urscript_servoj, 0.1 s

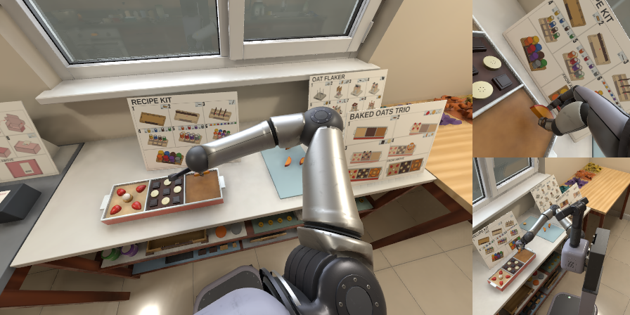R joints 113 39 61 117 -119 -69 95, 500 -66 76, -1 0 -100, 99 -17 -1, 6, tips 12 27 105, 13 54 105, 5 38 54, -8 35 49. Torso joints 659. Base. Head -26 49. Camera 121 -34 568, 59 -28 -76, -43 -90 0
servoj([1.9714, 0.6777, 1.0639, 2.0422, -2.0764, -1.2054, 1.6657])
rq_move(235)
set_thumb([0.012, 0.027, 0.105])
set_index([0.013, 0.054, 0.105])
set_middle([0.005, 0.038, 0.054])
set_ring([-0.008, 0.035, 0.049])
set_torso([0.659])
set_base([0.000, 0.000, 0.0000])
set_head([-0.4456, 0.8570])

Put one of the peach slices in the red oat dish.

servoj([1.9561, 0.6597, 1.0593, 2.0359, -2.0942, -1.1993, 1.6876])
rq_move(255)
set_thumb([0.014, 0.035, 0.102])
set_index([0.014, 0.047, 0.103])
set_head([-0.4466, 0.8569])
